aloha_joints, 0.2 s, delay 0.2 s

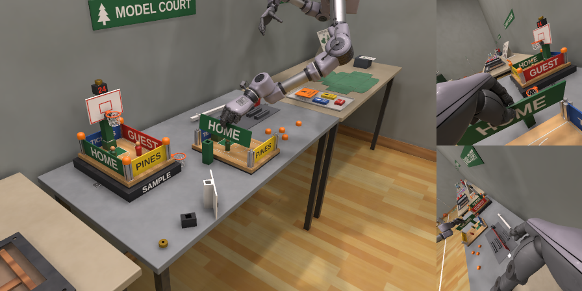R joints 1 50 128 97 -82 44, 349 -213 410, -57 67 -48, 82 38 -43, 96, tips 15 -12 123, 26 105 124, 5 106 125, -16 106 122, -40 102 103. L joints -23 45 76 -23 -31 116, 364 670 167, 37 10 -92, -39 -89 -25, 0, tips 15 -41 124, 21 -54 125, 5 -54 125, -12 -42 56, -28 -39 51. Torso joints 662. Base. Camera 20 1845 753, 26 -83 -49, -95 -31 1
[-0.406, 0.787, 1.324, -0.397, -0.534, 2.023, 0.00, 0.015, -0.041, 0.124, 0.021, -0.054, 0.125, 0.005, -0.054, 0.125, -0.012, -0.042, 0.056, -0.028, -0.039, 0.051, 0.010, 0.875, 2.235, 1.689, -1.435, 0.768, 1.00, 0.015, -0.012, 0.123, 0.026, 0.105, 0.124, 0.005, 0.106, 0.125, -0.016, 0.106, 0.122, -0.040, 0.102, 0.103, 0.662, 0.000, 0.000, 0.000]

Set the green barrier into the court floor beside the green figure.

[-0.387, 0.765, 1.320, -0.383, -0.559, 2.017, 0.00, 0.019, -0.065, 0.114, 0.020, -0.041, 0.120, 0.005, -0.043, 0.119, -0.012, -0.042, 0.056, -0.027, -0.039, 0.051, 0.009, 0.876, 2.235, 1.689, -1.434, 0.767, 1.00, 0.015, -0.012, 0.123, 0.026, 0.105, 0.124, 0.005, 0.106, 0.125, -0.016, 0.106, 0.122, -0.040, 0.102, 0.103, 0.662, 0.000, 0.000, 0.000]
